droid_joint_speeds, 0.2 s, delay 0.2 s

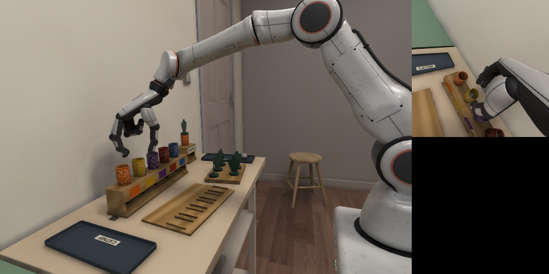R joints 3 25 78 13 58 -66, 754 60 929, 0 0 -100, 83 56 0, 59, tips 21 26 176, 34 107 178, 9 107 178, -14 57 94, -30 55 84. Torso joints 356. Base. Camera 227 621 1103, 44 -88 -19, -90 -44 -4

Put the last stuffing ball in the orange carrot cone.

[0.33, -0.21, 0.23, 0.10, 0.18, -0.42, 0.57, 0.000, 0.000, 0.000, 0.000, 0.000, 0.000, 0.000, 0.000, 0.000, 0.000, 0.000, 0.000, 0.000, 0.000, 0.000, 0.000, 0.000, 0.000, 0.00]
